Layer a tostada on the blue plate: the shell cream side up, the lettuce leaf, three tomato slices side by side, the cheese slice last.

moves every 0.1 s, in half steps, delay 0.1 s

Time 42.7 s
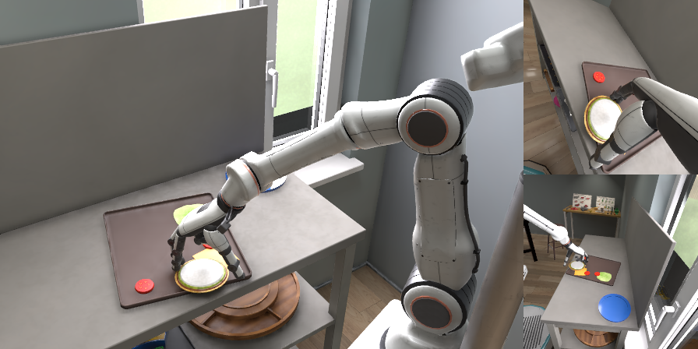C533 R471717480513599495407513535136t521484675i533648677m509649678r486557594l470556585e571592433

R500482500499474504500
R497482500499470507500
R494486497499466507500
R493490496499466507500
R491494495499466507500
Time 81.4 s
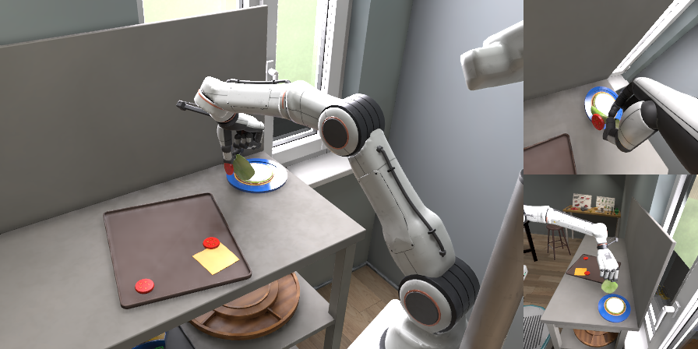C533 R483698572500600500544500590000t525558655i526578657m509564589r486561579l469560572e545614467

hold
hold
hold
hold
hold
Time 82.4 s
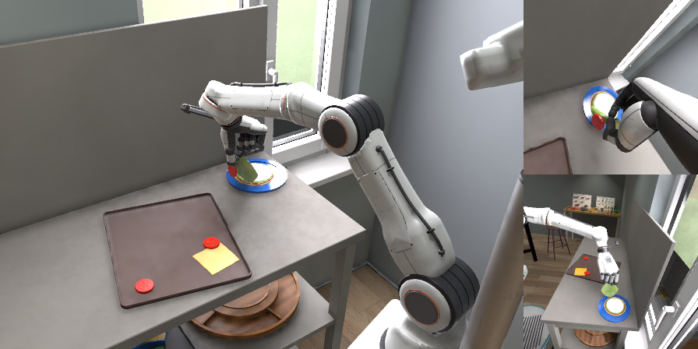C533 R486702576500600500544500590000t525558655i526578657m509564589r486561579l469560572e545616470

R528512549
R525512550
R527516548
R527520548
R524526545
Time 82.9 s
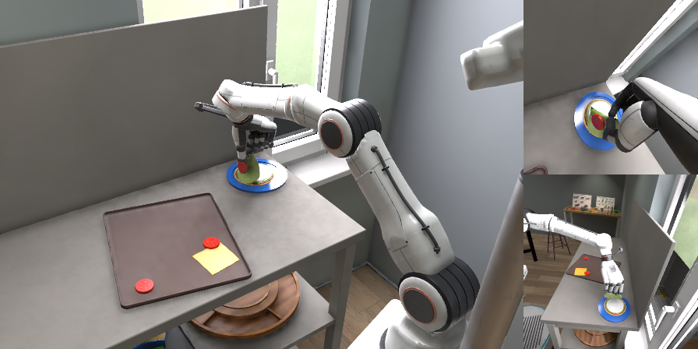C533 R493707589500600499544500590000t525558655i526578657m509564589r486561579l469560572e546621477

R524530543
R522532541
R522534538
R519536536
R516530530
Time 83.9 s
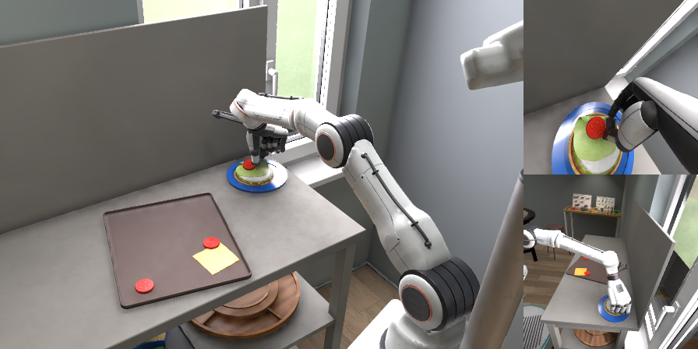C533 R503722608500600500544500590000t525558655i526578657m509564589r486561579l469560572e547636490

hold
hold
R501498493
R501498487
R501498484
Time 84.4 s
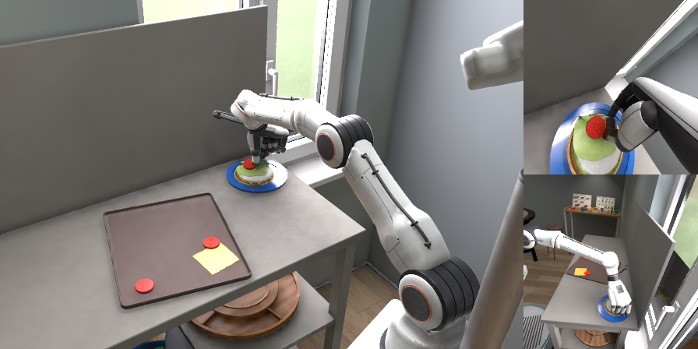C533 R503722608500600500544500590000t525558655i526578657m509564589r486561579l469560572e547636490

R501498484
R501498490
hold
R500498497
hold
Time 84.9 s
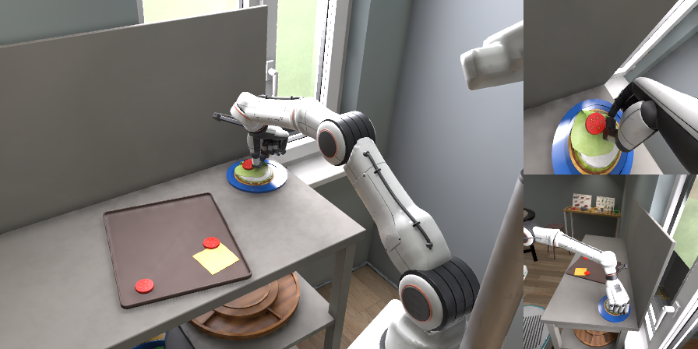C533 R503722606500600500544500590000t525558655i526578657m509564589r486561579l469560572e547633488

hold
Rt500500499i500500499m500499504r500499502l501499502
Rt500490500i499508500m500497510r500498505l501497507
Rt500484500i498513500m500499510r500495510l501498507
Rt500485500i498512500m500499512r500497511l500498505
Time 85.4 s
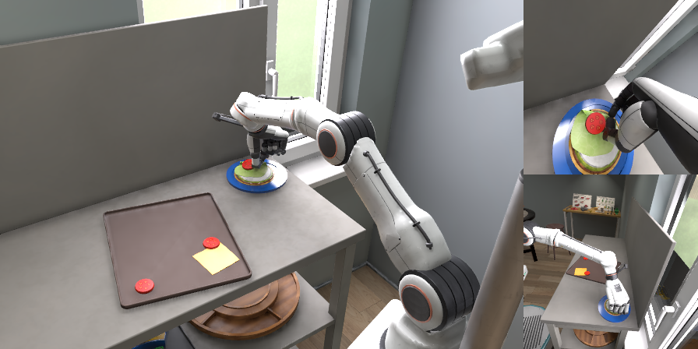C533 R503722605500600500544500590000t525556654i526580656m509563593r486560582l469558575e547633488

Rt500491501i499507500l500500502
Rt500497500r500501504l500500502
Rr500500502l501500502
Rl500500502
Rr500500501l500500502
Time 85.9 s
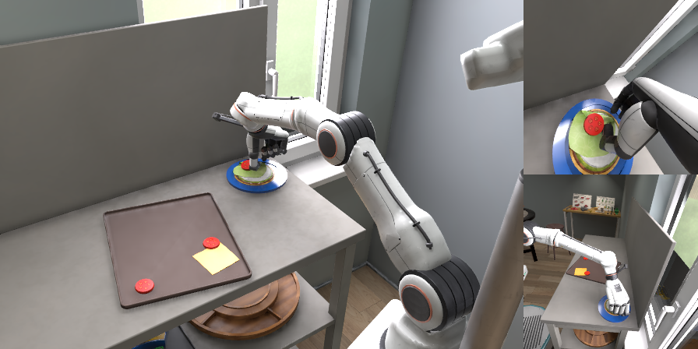C533 R503722605500600500544500590015t524541655i524593656m509562605r486557593l469557581e547633488

Rl500500502
hold
Rl501499501
Rl501499501
hold
R501494499t500497500i500503500
R500484494t499491501i499508500
R495470488t498491502i498509502
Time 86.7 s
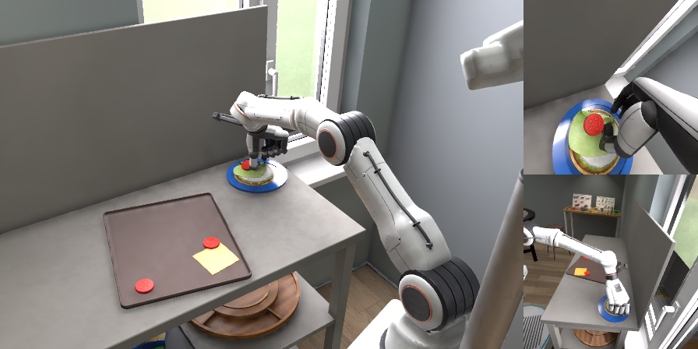C533 R503722605500600500544500590017t524539655i524594656m509562605r486557594l470556584e547633488

R487456472
R479448454
R467454432t500499500
R459466414500500500500
R452484403
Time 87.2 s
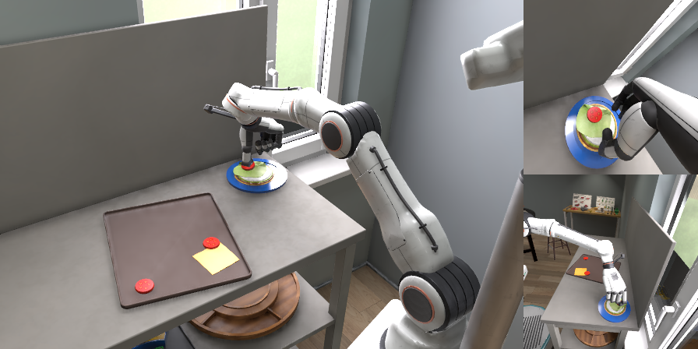C533 R497711594500600501543499590030t523531656i523602658m509562605r486557594l470556584e547624481

R449494401499500501500
R452500403499500501500
R452500403500500503500
R452498403
R452500401499498501500
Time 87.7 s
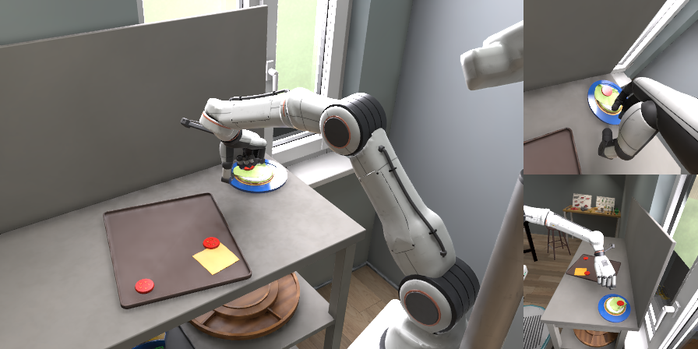C533 R483709568498600503544499590030t523531656i523602658m509562605r486557594l470556584e546614467

R452500401499498501500
R452500403500500503500
R452498403500500503500
R452500403500498503500
R452500403
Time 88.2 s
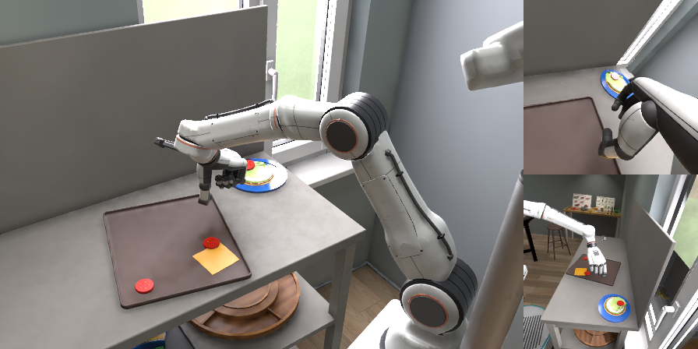C533 R470709541495600504543498590030t523531656i523602658m509562605r486557594l470556584e544608454

R452498403499498504500
R452498403
R452500403500498503500
R449500404500498503500
R452500403500500503500
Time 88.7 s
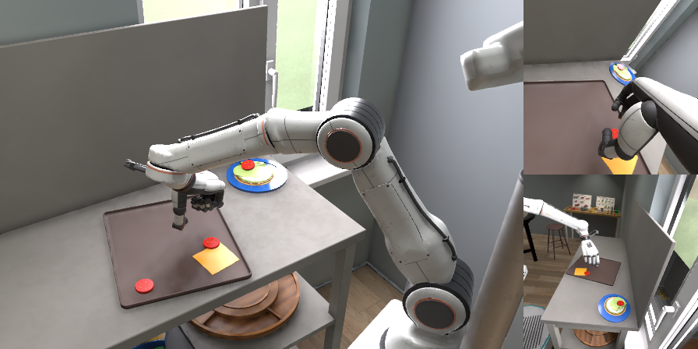C533 R456709515493600506542498591030t523531656i523602658m509562605r486557594l470556584e541606444

R452498403499500504500
R452500406499498504500
R452506406
R454516408500498503500
R457522413
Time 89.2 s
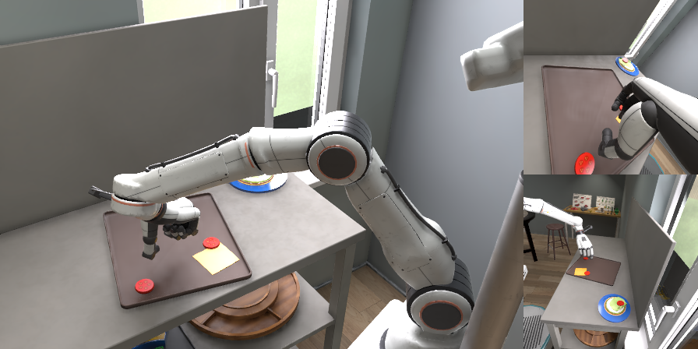C533 R442710488490599507542498591030t523531656i523602658m509562605r486557594l470556584e535609435

R463528421
R473524443500500503500
R484518464
R493508483
hold
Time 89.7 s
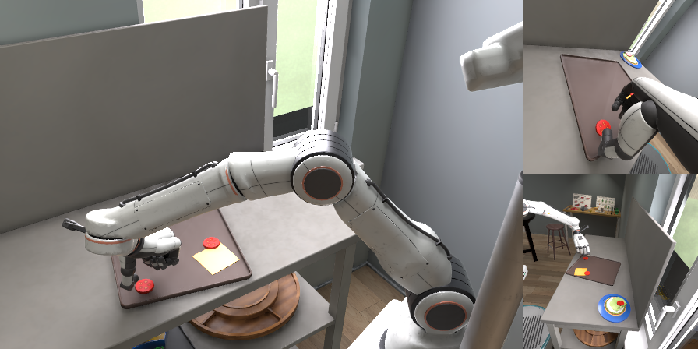C533 R434717472489599509541497591030t523531656i523602658m509562605r486557594l470556584e527614428

hold
R504498501499498501500
hold
hold
R501498501
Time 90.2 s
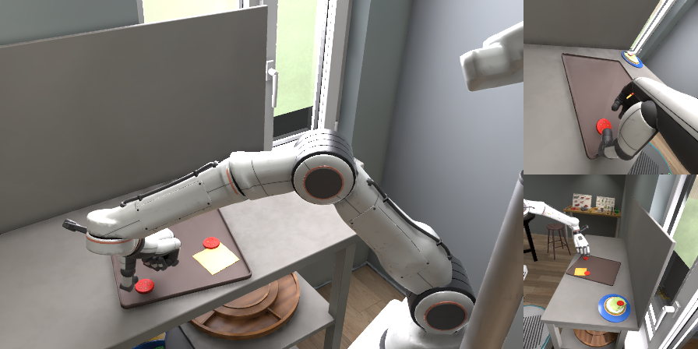C533 R434717472488599508541498591030t523531656i523602658m509562605r486557594l470556584e528614428

hold
hold
R503498503
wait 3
R503516500
R503534500
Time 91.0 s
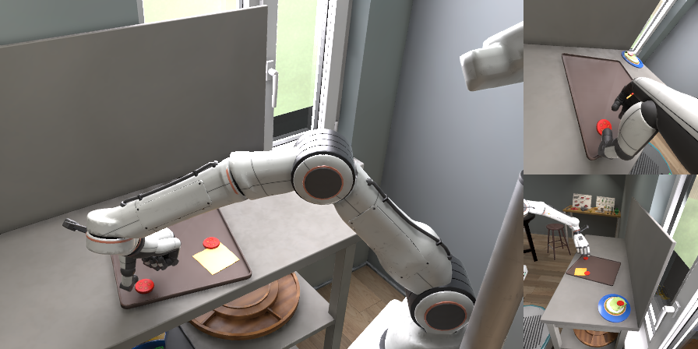C533 R434717472488599507541498591030t523531656i523602658m509562605r486557594l470556584e528614428

R503546500
R504546498
R506532500
R504518501
hold
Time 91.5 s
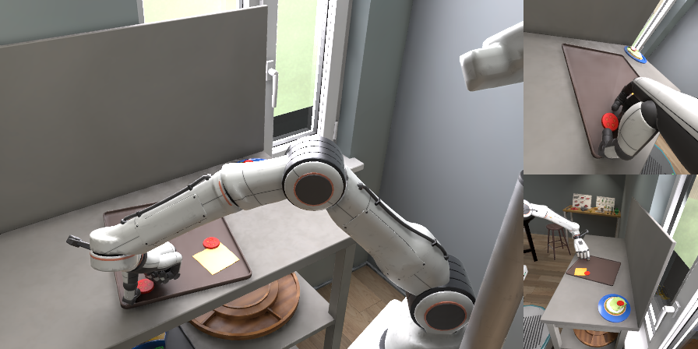C533 R434728472488599508541498591030t523531656i523602658m509562605r486557594l470556584e524617429

hold
Rt501503499i501498498
Rt501505499i501495498
hold
Ri500495500
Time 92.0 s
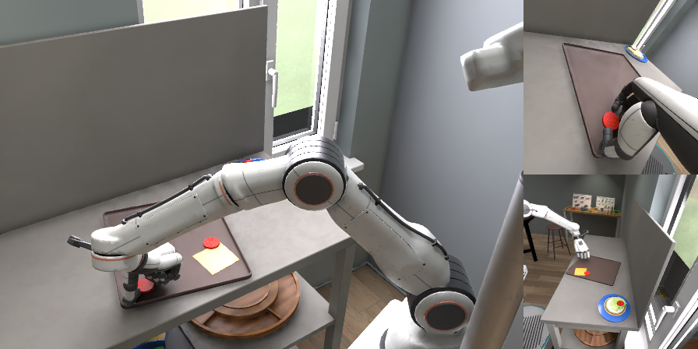C533 R434728472488599507541499591025t524534655i524599656m509562605r486557594l470556584e524617429

Rt500505500i500495500
R504502498i501495500
Ri501495500
Rt500503500i500499500
Rt499499500i500499499
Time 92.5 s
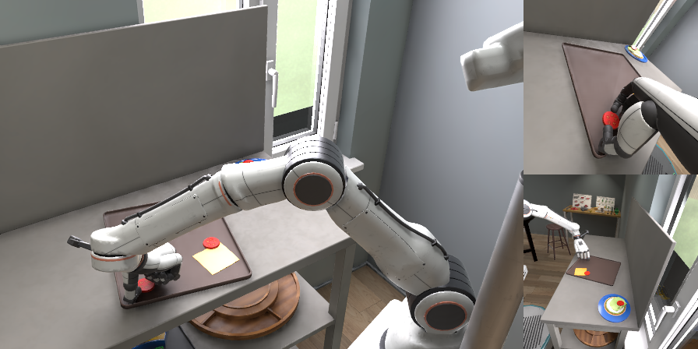C533 R434728472488599507541498591019t525538655i524594657m509562605r486557594l470556584e524617429

Rt499501500i500497499m500500498r500500498l500500499
Rm500500497r500500496l500500497
Rm500500496
Rr500501497l501500498
Rm500500498r500501498l501500499
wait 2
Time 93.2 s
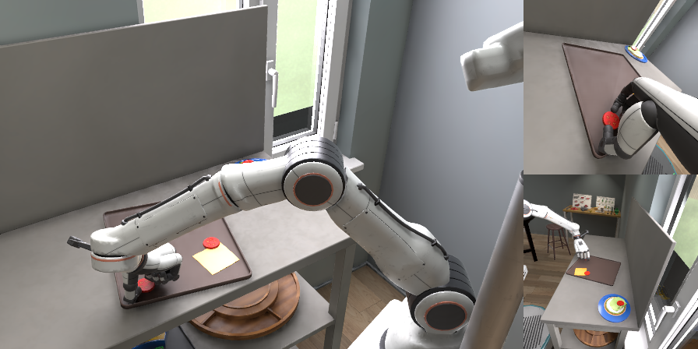C533 R434728472488599507541498591019t524537654i524594657m509562600r486558589l470556581e524617429

R504500501l500500499
R504496501
R504494501
R504492501
R503490500t500502499
R504486501
R506468505i500498499
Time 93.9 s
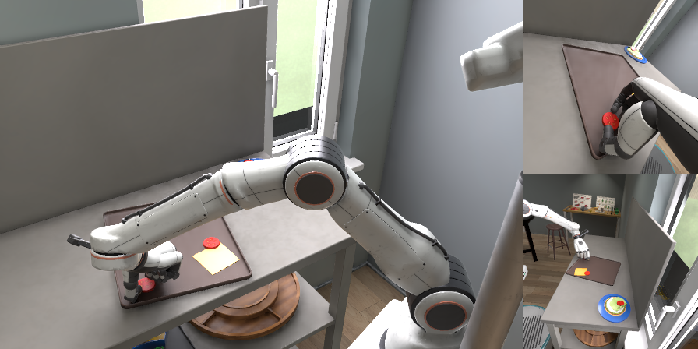C533 R434727472488599507541498591019t524537655i524593657m509562600r486558589l470556580e525617429

R511450515500502500500
R520432534
R531428555
R544442574500502500500
R550466588
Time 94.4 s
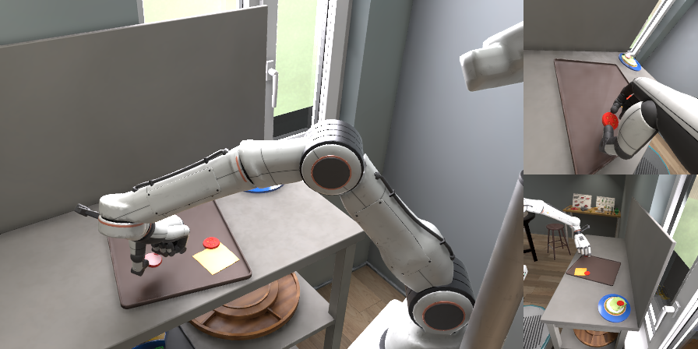C533 R439712482488599507541498591018t524538654i524592656m509562600r486558589l470556580e531611431

R555486595
R555494595500502500500
R556498596
R556498596
R556500596503504500500
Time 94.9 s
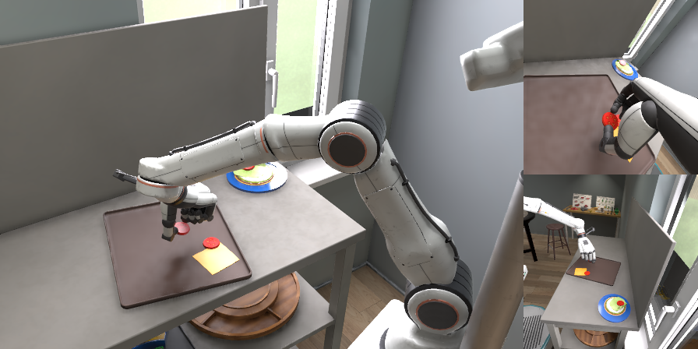C533 R453709508488599507542499591018t524538654i524592656m509562600r486558589l470556580e540605439

R556498596
R556498599
R558498597501502501500
R556500596
R555498598503502500500
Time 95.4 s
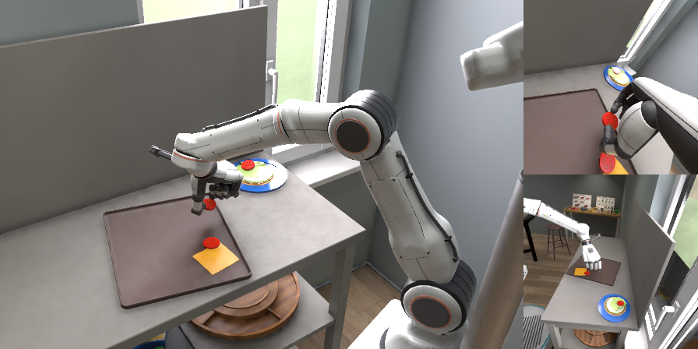C533 R468709534488599507544499590018t524538654i524592656m509562600r486558589l470556580e546604448

R555498595503504500500
R555498595
R555498595
R553500596503502500500
R553498596
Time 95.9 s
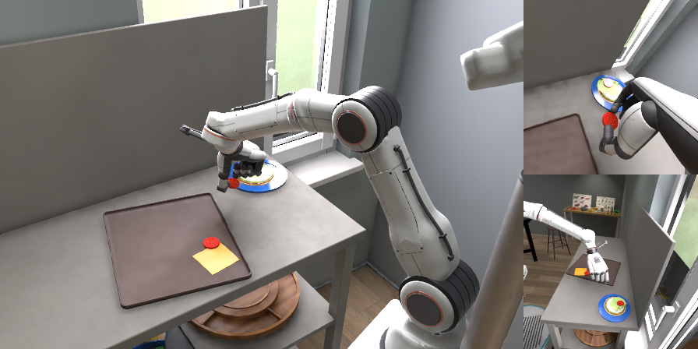C533 R483709561488599507546499589018t524538654i524592656m509562600r486558589l470556580e550606458

R555500598503504500500
R555500598
R553504596
R549510589501502501500
R547516582
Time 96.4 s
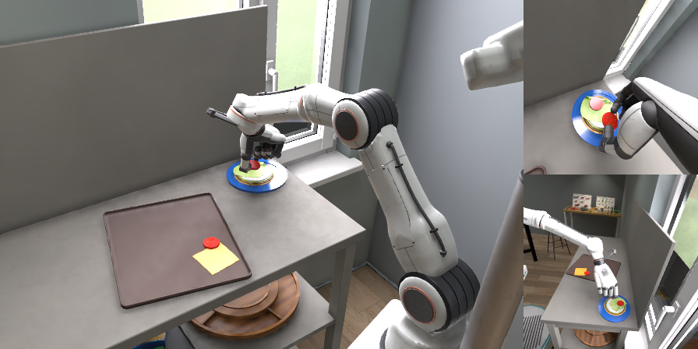C533 R498710587489599507547499588018t524538654i524592656m509562600r486558589l470556580e552613471

R534516560503502500500
R521512540
R508506518
hold
hold
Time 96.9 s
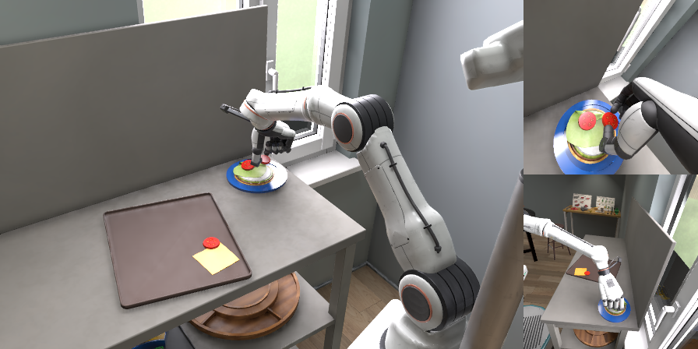C533 R504714600489599508548499588018t524538654i524592656m509562600r486558589l470556580e553620480

hold
hold
hold
R500498497
R500498494
hold
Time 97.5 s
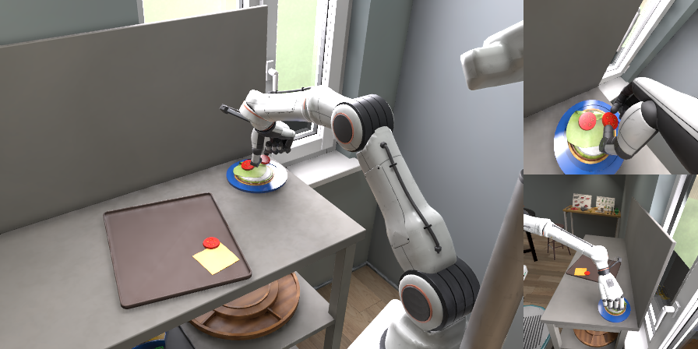C533 R504714600489599508548498588018t524538654i524592656m509562600r486558589l470556580e553619480

hold
hold
R500510497
R498524496
R498532496
R498532496
